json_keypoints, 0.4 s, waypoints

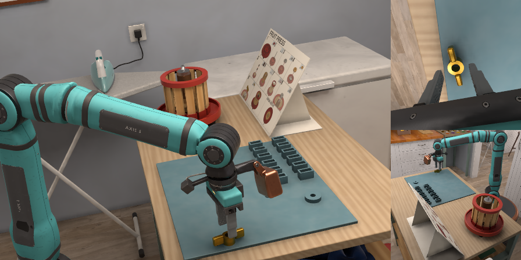R 593 -240 57, 0 0 -100, -26 96 0, 48. Base. Camera 486 -1265 820, 5 90 -43, 99 -11 -11
{"arm": {"points": [592.7, -240.4, 177.4, 601.9, -272.9, 57.4, 584.1, -207.7, 57.4]}, "base": [0.0, 0.0, 0.000]}

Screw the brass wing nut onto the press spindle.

{"arm": {"points": [593.8, -240.7, 145.6, 602.7, -272.0, 25.6, 585.5, -209.1, 25.6]}}
